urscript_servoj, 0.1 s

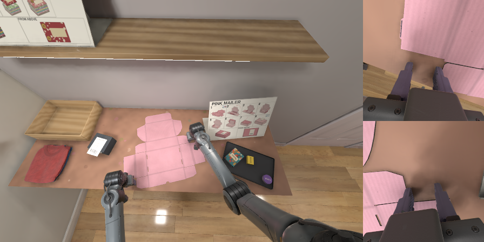R joints 14 -2 -8 71 4 -80 7, 527 -184 16, 10 0 -100, -4 -100 0, 40. L joints -11 -1 5 99 -9 -90 1, 358 267 15, -3 0 -100, -4 -100 0, 40. Torso joints 741. Base. Camera 224 -18 877, 47 -13 -87, -27 -96 0
servoj([0.2428, -0.0308, -0.1436, 1.2477, 0.0648, -1.3947, 0.1223]) # right
rq_move(147) # right
servoj([-0.1950, -0.0139, 0.0926, 1.7360, -0.1575, -1.5726, 0.0226]) # left
rq_move(147) # left
set_torso([0.741])
set_base([0.000, 0.000, 0.0000])

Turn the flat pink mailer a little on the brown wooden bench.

servoj([0.2364, -0.0255, -0.1476, 1.2675, 0.0736, -1.4006, 0.1295]) # right
rq_move(148) # right
servoj([-0.1919, -0.0201, 0.1089, 1.7687, -0.1673, -1.6102, 0.0039]) # left
